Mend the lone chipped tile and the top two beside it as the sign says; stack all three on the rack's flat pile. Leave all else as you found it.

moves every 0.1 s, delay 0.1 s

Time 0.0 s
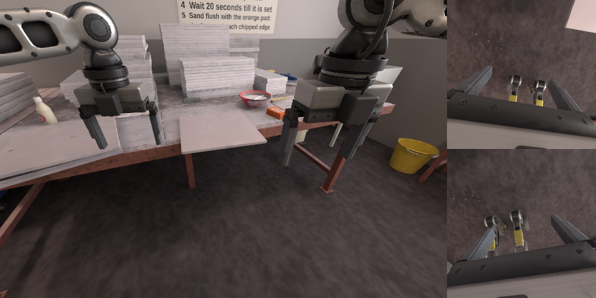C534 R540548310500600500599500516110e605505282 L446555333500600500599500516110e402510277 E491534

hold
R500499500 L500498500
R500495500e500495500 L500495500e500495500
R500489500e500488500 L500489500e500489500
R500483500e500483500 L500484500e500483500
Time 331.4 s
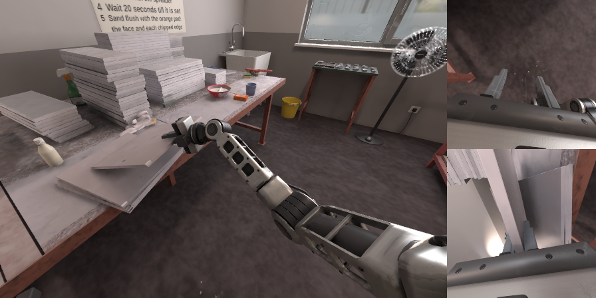C538 R447583374415539534536592485010e538586300 L419639270493587549599500514055e450600176 E482537

R499448501499501498500
R503448500502501503500
R520451496505503507500
R539460492506506509500
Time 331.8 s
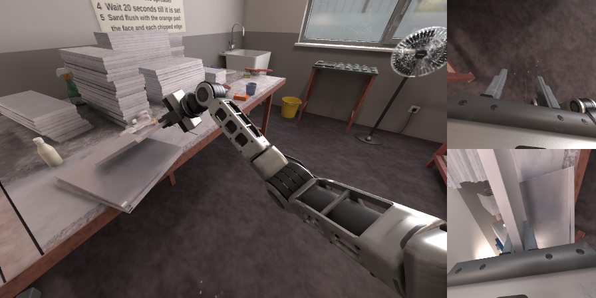C538 R449568374423555532550583478010e535572309 L419639270493587549599500514055e450600176 E482537

R554474491504508507500
R558480491504508506500
R557479489505508507500
R557477488506508508500
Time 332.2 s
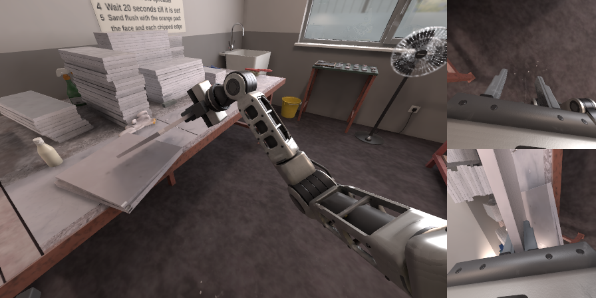C538 R472562370428557541548582471010e548577308 L419639270493587549599500514055e450600176 E482537

R558478489506508507500
R559480490506508506500
R559483490506509506500
R558487490506509506500
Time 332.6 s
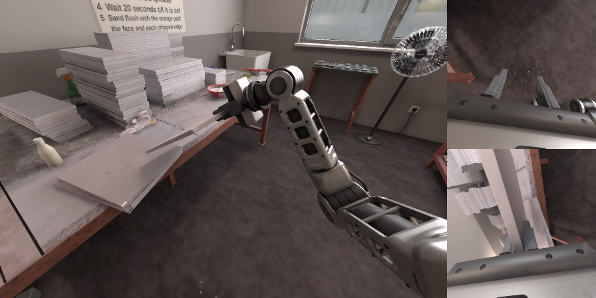C538 R497559366434558549545582465010e564581304 L419639270493587549599500514055e450600176 E482537

R558492490506509506500
R559497490507509505500
R559502491507509505500
R558504491506509505500
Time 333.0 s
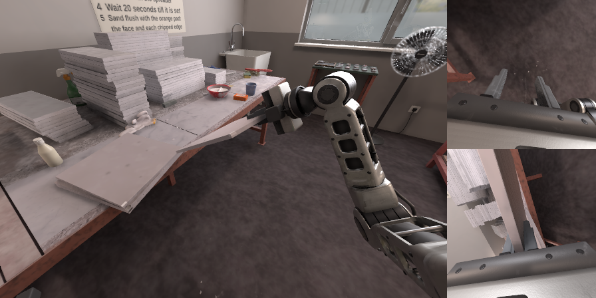C538 R522561361441558557541581459010e580584295 L419639270493587549599500514055e450600176 E482537

R558506490506509504500
R558506490507509503500
R559506491507510503500
R559506491507510504500
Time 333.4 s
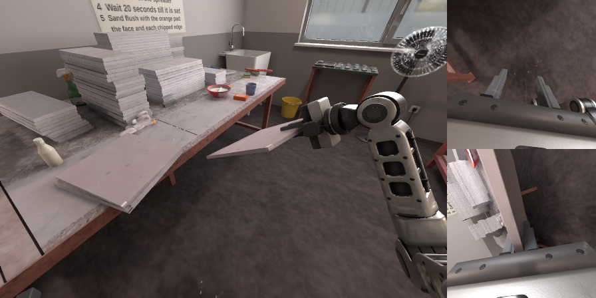C538 R546569357449559562537580453010e592588279 L419639270493587549599500514055e450600176 E482537

R559506490507509503500
R555505491507509503500
R535499494
R512493498
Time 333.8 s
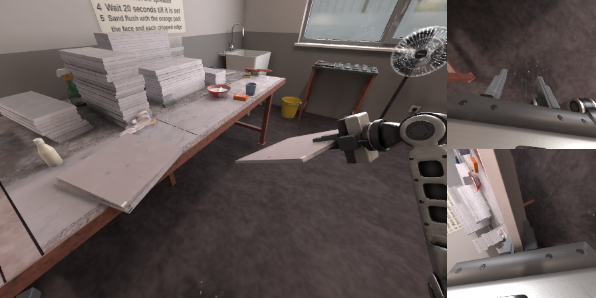C538 R570576353458561568531579448010e596592264 L419639270493587549599500514055e450600176 E482537

R498488500
hold
B500500499
R500488500508501503500 B496500490
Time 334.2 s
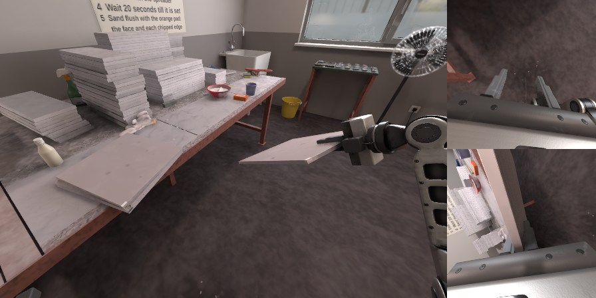C538 R571576353458560568531580448010e596592262 L419639270493587549599500514055e450600176 E482537

B488500475
R501489498 B479501457
B473501444
R502488498 L500499499 B470502436
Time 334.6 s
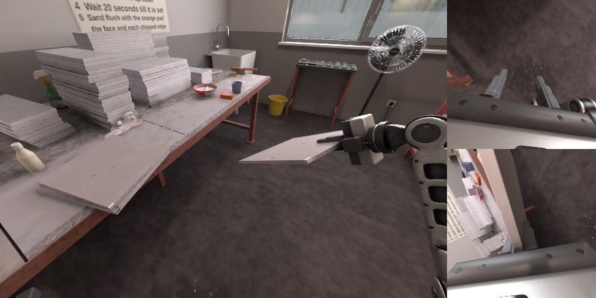C538 R571576353458560568531580448010e595592266 L419639270493587549599500514055e450600176 E482537

R500488499509501505500 B469502435
R499489499511500506500 B471502440
R498489499 B477501451
B484500466
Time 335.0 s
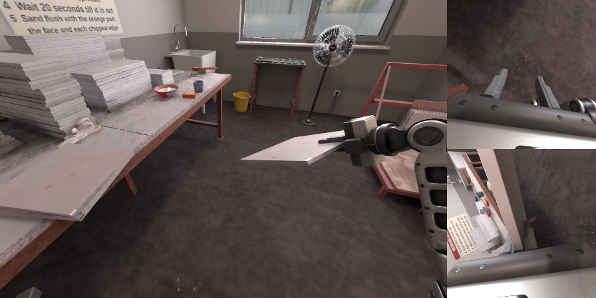C538 R571576352458558570530581450010e594593265 L419639270492587549599501514055e450600177 E482537

R496489502507499505500 B493500484
R495489502 L499501499 B502500494
B511500491
R497489502 B519500481
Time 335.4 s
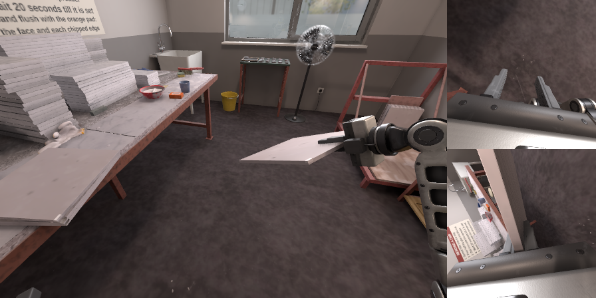C538 R571576352457559569530581450010e596593261 L419639270492587549599500514055e450600176 E482537

B527500471
B535499462
R499489500 B542498454
L500500500 B548497447
